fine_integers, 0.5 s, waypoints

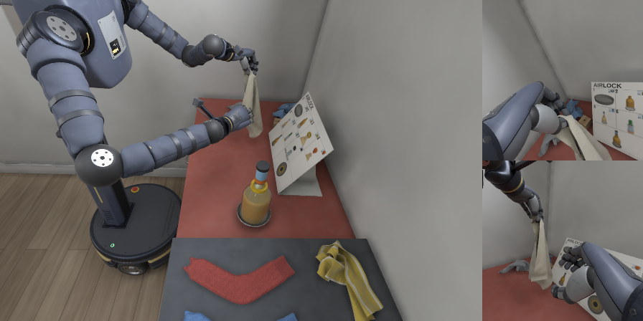R 530 -57 1042, 2 73 -68, 77 43 48, 41, tips 15 19 125, 21 75 125, 4 75 125, -12 75 122, -28 78 109. L 592 139 1135, 47 12 -87, -58 -71 -41, 0, tips 18 -34 126, 20 -47 120, 6 -35 93, -12 -81 122, -27 -83 109. Base. Camera 508 -848 1572, 5 73 -69, 100 0 8
52988,-5675,104230,-11236,-23704,-10429,4124,1499,1888,12452,2112,7526,12529,404,7497,12511,-1214,7546,12170,-2795,7764,10917,59179,13884,113457,-25970,10164,-5858,0,1771,-3421,12560,2009,-4652,12006,553,-3466,9257,-1245,-8062,12157,-2724,-8282,10945,0,0,0

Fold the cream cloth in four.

52623,-5301,102698,-12912,-22197,-11070,4102,1506,1890,12456,2109,7456,12551,403,7492,12515,-1217,7529,12167,-2788,7750,10917,59531,14477,112767,-26529,7715,-5397,0,1638,-3912,12441,1997,-4341,11851,606,-3324,9089,-1242,-8038,12160,-2714,-8283,10945,0,1,4
